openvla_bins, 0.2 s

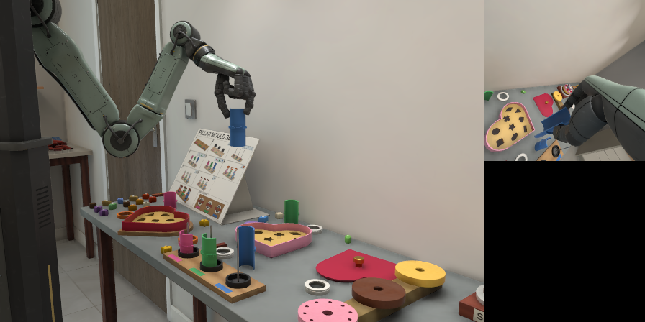R -14 -140 1231, 11 99 -4, 92 -12 -37, 23, tips 19 27 148, 20 85 150, 8 52 81, -13 50 72. Base. Camera 1262, -1 -98 -17

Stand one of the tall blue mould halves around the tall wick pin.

128 138 91 128 139 130 18 128 128 128 128 128 128 128 128 128 128 128 128 128 128 128
